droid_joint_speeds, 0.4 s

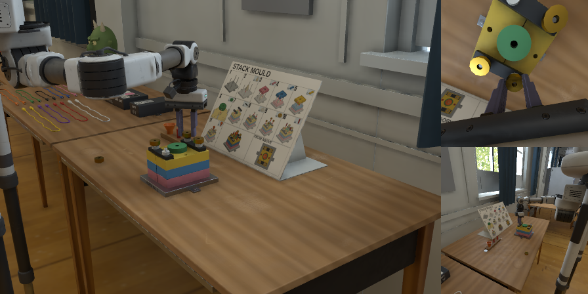R joints 66 93 -89 123 -87 89 -5, 643 -34 129, -1 0 -100, -88 47 1, 27. Torso joints 658. Base. Camera 384 -1382 564, 24 91 -33, 96 -26 -2

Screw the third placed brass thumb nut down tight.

[0.00, 0.04, -0.02, 0.00, 0.02, -0.04, 2.08, 1.00, -0.001, 0.000, 0.000, 0.000]
